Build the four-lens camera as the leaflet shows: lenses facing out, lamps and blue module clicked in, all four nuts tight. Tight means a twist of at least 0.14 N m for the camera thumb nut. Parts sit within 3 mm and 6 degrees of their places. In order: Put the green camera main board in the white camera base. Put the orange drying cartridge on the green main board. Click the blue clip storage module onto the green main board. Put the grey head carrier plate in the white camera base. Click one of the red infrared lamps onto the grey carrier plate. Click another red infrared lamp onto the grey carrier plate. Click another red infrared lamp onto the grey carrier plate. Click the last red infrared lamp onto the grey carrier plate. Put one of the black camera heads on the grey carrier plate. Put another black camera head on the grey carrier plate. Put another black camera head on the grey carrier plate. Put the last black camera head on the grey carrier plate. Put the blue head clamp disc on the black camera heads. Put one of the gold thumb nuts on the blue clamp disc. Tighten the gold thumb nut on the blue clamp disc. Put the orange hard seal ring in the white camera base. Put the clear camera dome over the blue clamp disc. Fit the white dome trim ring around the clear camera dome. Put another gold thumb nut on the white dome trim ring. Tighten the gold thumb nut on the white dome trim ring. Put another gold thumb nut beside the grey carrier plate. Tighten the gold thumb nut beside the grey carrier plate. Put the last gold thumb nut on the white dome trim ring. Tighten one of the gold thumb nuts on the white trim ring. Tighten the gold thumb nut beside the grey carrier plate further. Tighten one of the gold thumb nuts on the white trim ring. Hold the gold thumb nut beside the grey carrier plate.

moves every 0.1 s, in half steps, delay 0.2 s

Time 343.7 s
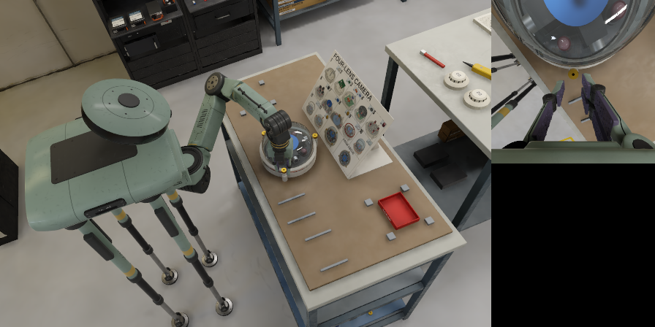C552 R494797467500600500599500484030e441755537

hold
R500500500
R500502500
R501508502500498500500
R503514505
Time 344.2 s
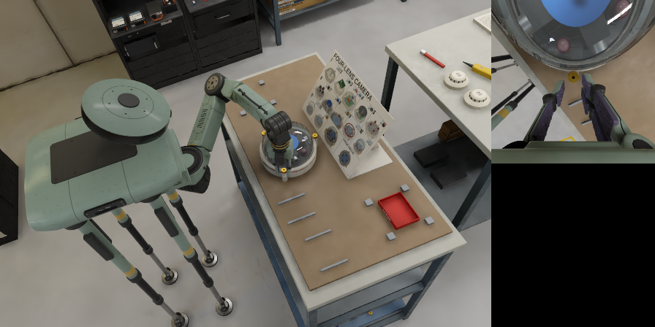C552 R494799467500600500599500484030e440756538

R501518504
R499518502
R499512502
hold
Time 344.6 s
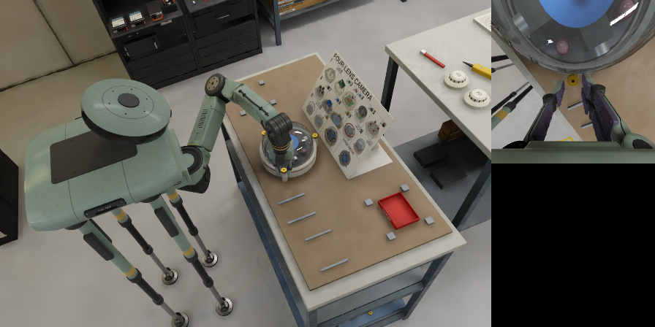C552 R494802468500600500599500485030e440758538

hold
hold
R501500498501500498480
hold
hold
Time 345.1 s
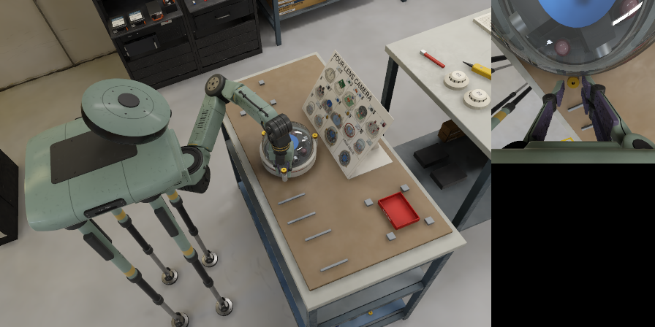C552 R494803468500600500599500485030e440759539

hold
hold
hold
hold
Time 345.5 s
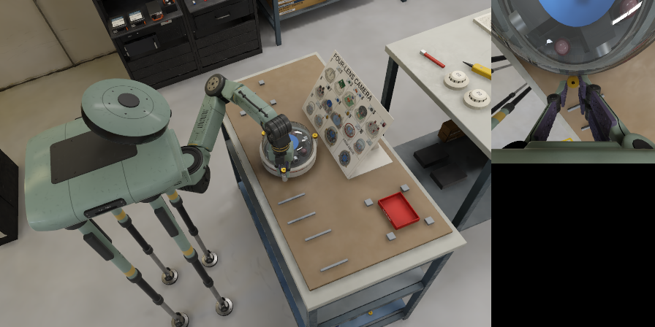C552 R494803468501600500599499485019e440758539

R500500500500512500500
R498500501499524502500
R498500501500530500500
R498500499502528501500e506508502
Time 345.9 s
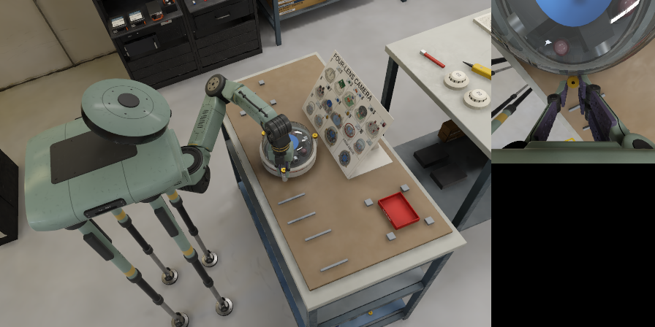C552 R494803468500600500597500477019e441760539

R498500499502520501500
R500500500500514500500
R500500500500512500500
R500500500500510500500
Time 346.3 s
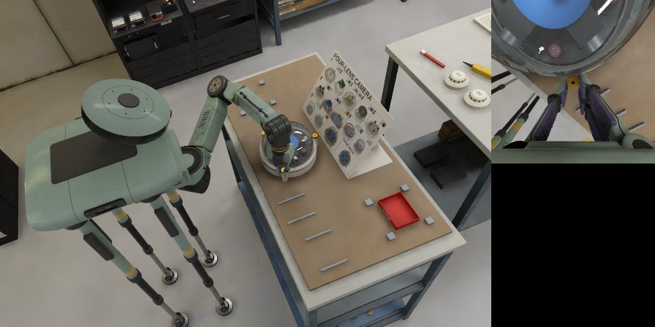C552 R494803468500600500593500463018e442761539

R500500500500508500500
R500500500500508500500
R500500500500506500500
hold
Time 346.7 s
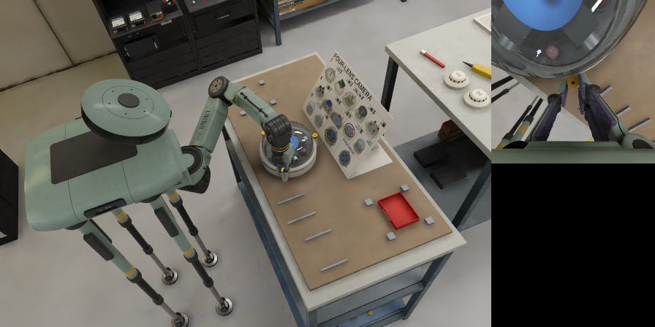C552 R494803468500600500590500456018e442763540

hold
R500498500500514500500
R500498500500526500500e503510503
R498498499500534500500e496496501
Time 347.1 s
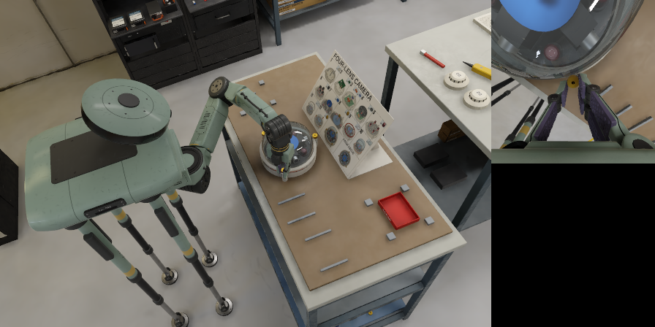C552 R494803468500600500589500454018e443763540

R498498499498534499500e487484500
R498498499498522499500
R500500500500496500500e504506499
Re507508498
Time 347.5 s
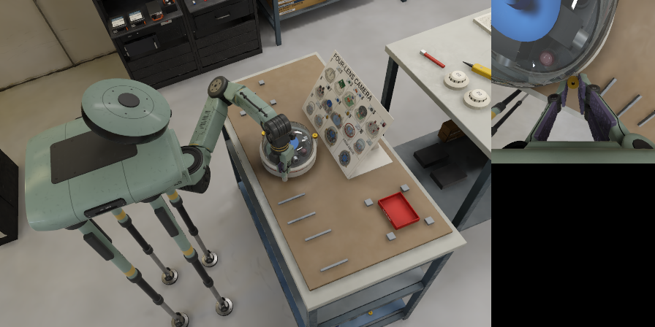C552 R493803469500600500577500437018e442763540

hold
hold
hold
R500500500500508500500
R498500499500514500500
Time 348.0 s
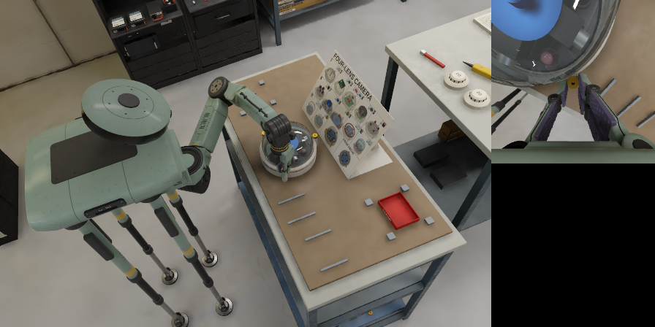C552 R494803469500600500579500439018e442763540

R498500499500518500500
R498500499500518500500
R498500499500514500500
hold
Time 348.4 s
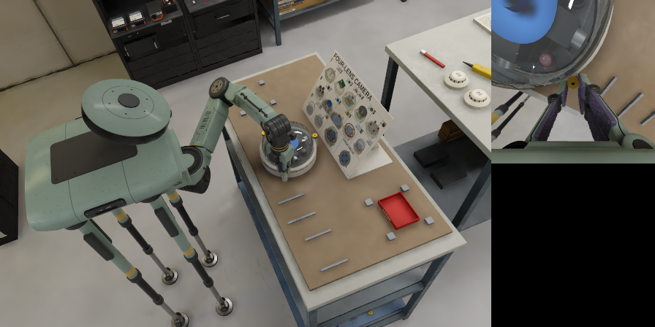C552 R493803469500600501574500433018e443765540

hold
R501500498500500500510
R501500498500500500509
hold
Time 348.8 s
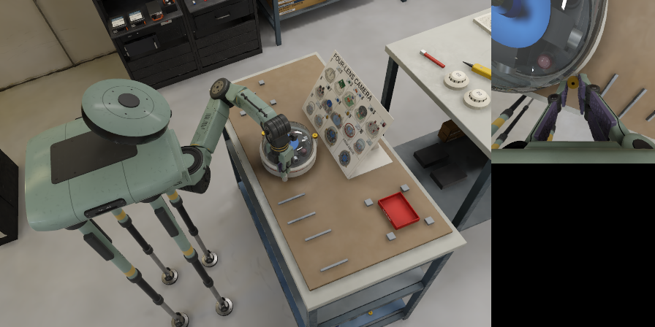C552 R493803469500600501571500430018e443766540

hold
R500496500
R500482500500498500500
R502464494500494500510e501472490
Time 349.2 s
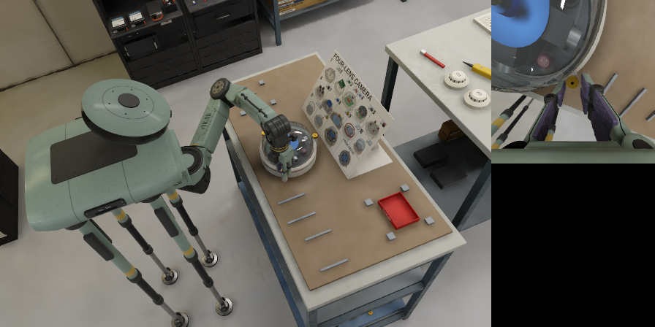C552 R493803469500600501571500429027e443766540

R509452469500480500500e516450474
R518446441500466500521e534432456
R526448422500456500500e543424442
R527452416500452500519e555440437
